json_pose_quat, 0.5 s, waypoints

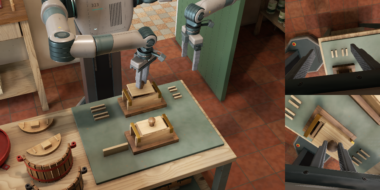R 486 43 158, -8 -6 -99, 49 -87 1, 31. L 440 310 180, 0 0 -100, 100 -1 0, 105. Base. Camera 1673 -407 1247, -69 26 -68, 36 93 0
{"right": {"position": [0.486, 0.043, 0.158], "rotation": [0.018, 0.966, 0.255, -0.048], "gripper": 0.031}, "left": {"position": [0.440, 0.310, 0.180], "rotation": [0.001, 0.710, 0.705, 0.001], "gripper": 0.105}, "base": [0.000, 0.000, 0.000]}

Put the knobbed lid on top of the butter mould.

{"right": {"position": [0.480, 0.051, 0.150], "rotation": [0.015, 0.965, 0.257, -0.050], "gripper": 0.020}, "left": {"position": [0.440, 0.309, 0.180]}}
